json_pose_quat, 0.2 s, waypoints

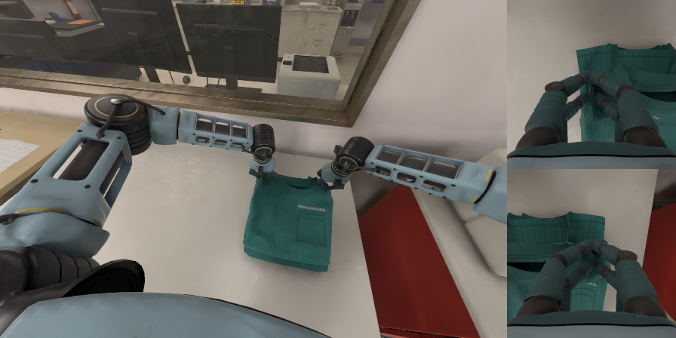R 549 -145 146, 28 2 -96, 7 -100 0, 0, tips 19 -2 131, 19 6 133, -19 11 130, -19 -4 131. L 533 91 150, 28 2 -96, 7 -100 0, 0, tips 18 3 130, 19 -6 132, -19 -9 130, -19 9 130. Base. Head 15 50. Camera 129 20 661, 62 17 -77, 26 -97 0
{"right": {"position": [0.549, -0.145, 0.146], "rotation": [0.004, -0.989, -0.034, -0.141], "gripper": 0.000, "thumb": [0.019, -0.002, 0.131], "index": [0.019, 0.006, 0.133], "middle": [-0.019, 0.011, 0.130], "ring": [-0.019, -0.004, 0.131]}, "left": {"position": [0.533, 0.091, 0.150], "rotation": [0.005, -0.989, -0.034, -0.141], "gripper": 0.000, "thumb": [0.018, 0.003, 0.130], "index": [0.019, -0.006, 0.132], "middle": [-0.019, -0.009, 0.130], "ring": [-0.019, 0.009, 0.130]}, "base": [0.000, 0.000, 0.000], "head": [0.262, 0.873]}

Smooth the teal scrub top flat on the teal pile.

{"right": {"position": [0.541, -0.146, 0.154], "rotation": [0.003, -0.990, -0.034, -0.137], "thumb": [0.019, 0.030, 0.105], "index": [0.019, -0.043, 0.085], "middle": [-0.019, -0.032, 0.093], "ring": [-0.019, 0.037, 0.090]}, "left": {"position": [0.525, 0.090, 0.159], "thumb": [0.018, -0.028, 0.106], "index": [0.019, 0.040, 0.087], "middle": [-0.019, 0.034, 0.093], "ring": [-0.019, -0.035, 0.092]}, "head": [0.260, 0.872]}
